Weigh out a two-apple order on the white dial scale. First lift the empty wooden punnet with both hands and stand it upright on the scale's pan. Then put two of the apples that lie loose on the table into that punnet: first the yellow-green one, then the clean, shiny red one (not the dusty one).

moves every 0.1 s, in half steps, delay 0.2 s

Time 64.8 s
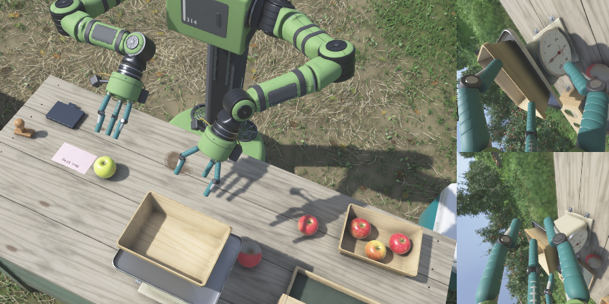C558 R437745417467550420490582556040e401731503 L494759388457577452538563567094e581708446

R406504591500510500500 L396580589523486516500e424510471
R423504574 L396582587523484516500
R442502554 L396584585521484517500
R464504533 L394584584521484515500
R481502517502502500500 L394584584523486514500
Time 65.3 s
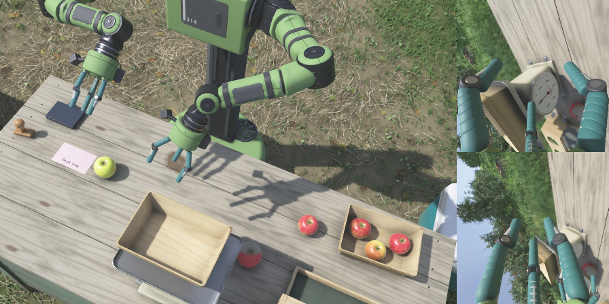C558 R420745433463550422493583556040e388733521 L474774406454579459525555579094e567710441

L393586582523486516500
L395586581523484516500e405562487
L395586581523484518500e403568493
L397586581523484516500e400570501
L401582577523484516500
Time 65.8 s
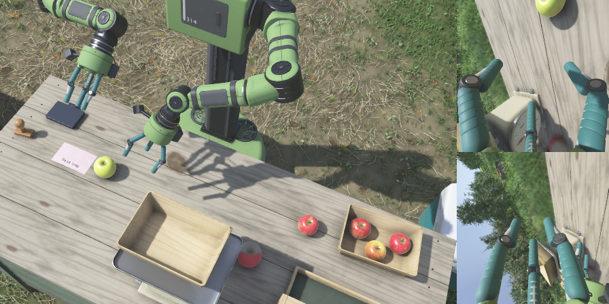C558 R418746436463551422493582557040e387733524 L454791421450580466511545589094e548721437

L409578569523484514500
L426564553519488513500
L445550538513492511500
L465532522
L483516511504498504500
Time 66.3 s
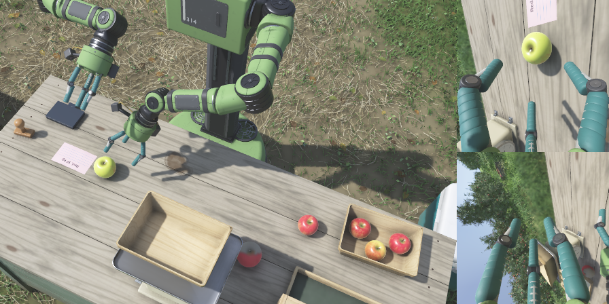C558 R418746436463551422494582557040e387733524 L437805434446579473499532595094e533734439

hold
hold
hold
hold
L492516495
L481532487
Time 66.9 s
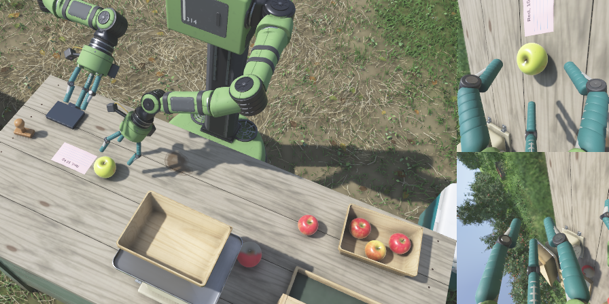C558 R418746436463551422493582557040e387733524 L435807435445579474498530595094e531737440

L467552480
L456564477
L454566475e448540526
L458560479498500500500
L467548484
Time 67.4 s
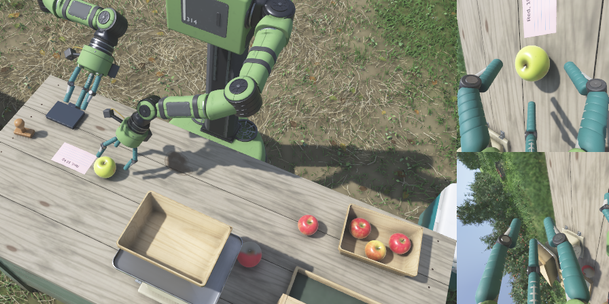C558 R418746436463551422493582557040e387733524 L430814432445579474498530595094e525743442

L475534488
L485522493
hold
hold
L500502500500500500468
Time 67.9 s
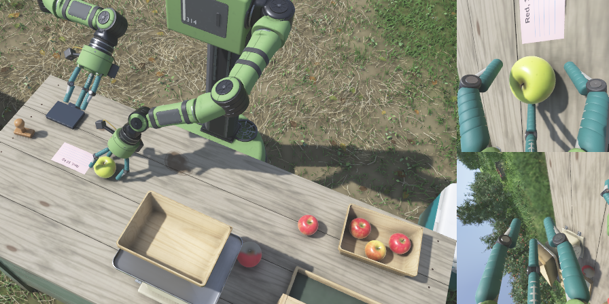C558 R418746436463551422493582557040e387733524 L424822430445579473498531595094e519747446

hold
hold
hold
L500502500
hold
